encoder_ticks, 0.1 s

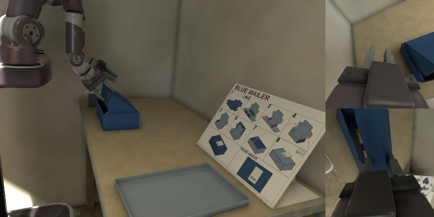R joints -41 17 53 112 26 -44 -77, 382 -1 944, 66 16 -74, 75 -2 66, 52. L joints 20 13 64 103 -30 -58 -26, 466 238 975, 84 -14 -53, -38 -85 -37, 30. Torso joints 783. Base. Camera 168 -1147 1235, 39 87 -29, 92 -38 8
1582,2238,2652,3326,2347,1544,1171,52,2277,2193,2775,3222,1708,1387,1753,30,783,0,0,2048

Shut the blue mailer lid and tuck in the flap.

1542,2283,2677,3297,2399,1485,1173,51,2278,2193,2775,3222,1708,1387,1754,30,783,0,0,2048
